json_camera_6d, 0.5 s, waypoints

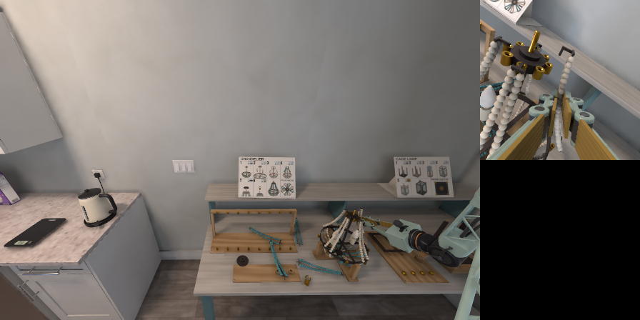R 734 358 957, -24 0 97, 86 -46 22, 8. Base. Camera 1026, 0 -91 -42
{"arm": {"position": [0.734, 0.358, 0.957], "rotation": [-0.450, -0.886, -0.110, 0.860, -0.463, 0.216], "gripper": 0.008}, "base": [0.000, 0.000, 0.000]}

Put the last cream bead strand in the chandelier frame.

{"arm": {"position": [0.728, 0.365, 0.957], "rotation": [-0.440, -0.890, -0.122, 0.863, -0.456, 0.218], "gripper": 0.000}, "base": [0.000, 0.000, 0.000]}
